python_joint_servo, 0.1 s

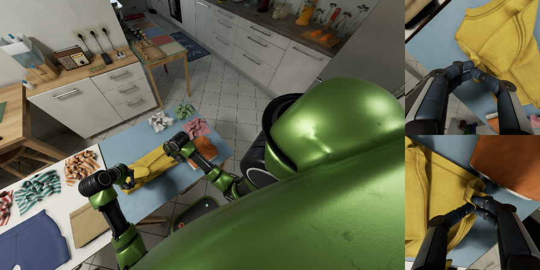R joints -16 -6 116 13 -75 164, 443 -90 860, -8 0 -100, -83 -55 6, 0, tips 0 -5 141, 12 7 144, -12 7 145. L joints -3 -7 125 21 -87 152, 435 165 910, -8 0 -100, 80 -59 -6, 0, tips 0 4 141, 12 -5 144, -12 -7 145. Torso joints 645. Base. Camera 88 -40 1637, 43 -31 -85, -58 -82 0
right.servo_j([-0.277, -0.109, 2.016, 0.223, -1.307, 2.861])
right.gripper.move(0.000)
right.move_thumb(0.000, -0.005, 0.141)
right.move_index(0.012, 0.007, 0.144)
right.move_middle(-0.012, 0.007, 0.145)
left.servo_j([-0.044, -0.118, 2.175, 0.372, -1.524, 2.651])
left.gripper.move(0.000)
left.move_thumb(0.000, 0.004, 0.141)
left.move_index(0.012, -0.005, 0.144)
left.move_middle(-0.012, -0.007, 0.145)
torso.move(0.645)
base.move(0.000, 0.000, 0.000)

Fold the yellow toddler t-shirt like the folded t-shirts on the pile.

right.servo_j([-0.262, -0.069, 1.978, 0.237, -1.341, 2.858])
right.move_thumb(0.000, 0.010, 0.133)
right.move_index(0.012, -0.006, 0.138)
right.move_middle(-0.012, -0.006, 0.138)
left.servo_j([-0.041, -0.025, 2.072, 0.365, -1.552, 2.664])
left.move_thumb(0.000, -0.009, 0.134)
left.move_index(0.012, 0.006, 0.138)
left.move_middle(-0.012, 0.008, 0.138)
